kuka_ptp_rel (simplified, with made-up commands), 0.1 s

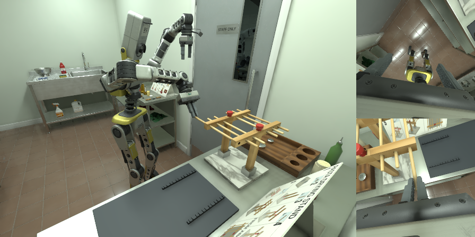R joints 115 30 -115 98 -111 84 -76, 558 -195 254, 53 -38 -76, -58 -82 0, 9. L joints 157 22 -126 79 -32 103 -137, 380 136 501, 0 0 -100, 0 -100 0, 110. Torso joints 480. Base. Camera 783 -926 602, -36 83 -44, 92 40 0

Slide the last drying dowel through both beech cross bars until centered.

R: PTP_REL {A1 -0.33, A2 0.07, A3 -0.09, A4 -1.49, A5 -0.15, A6 -0.71, A7 -1.27}
R: GRIP(0.0)
